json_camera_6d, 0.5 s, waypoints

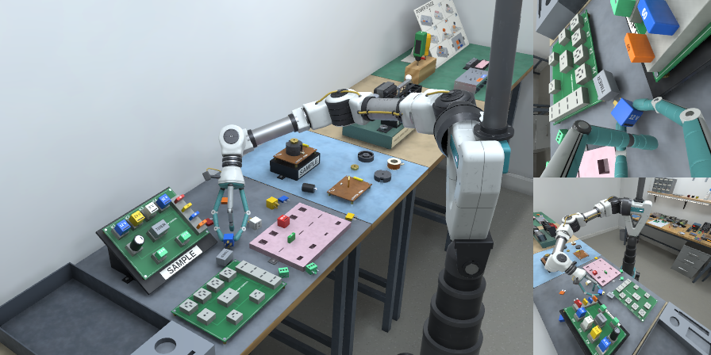R -104 170 1804, -1 98 -21, 2 21 98, 41, tips 0 41 169, 23 10 203, -13 6 203. Base. Camera 1118, -2 -86 -52
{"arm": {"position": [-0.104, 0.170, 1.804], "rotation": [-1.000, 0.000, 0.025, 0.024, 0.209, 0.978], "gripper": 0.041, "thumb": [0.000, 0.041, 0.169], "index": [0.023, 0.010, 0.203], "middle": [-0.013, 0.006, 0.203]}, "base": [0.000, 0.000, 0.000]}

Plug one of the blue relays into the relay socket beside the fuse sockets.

{"arm": {"position": [-0.031, 0.100, 1.821], "rotation": [-0.999, -0.007, 0.044, 0.044, -0.274, 0.961], "gripper": 0.026, "thumb": [0.000, 0.041, 0.169], "index": [0.014, 0.008, 0.201], "middle": [-0.004, 0.006, 0.201]}, "base": [0.000, 0.000, 0.000]}
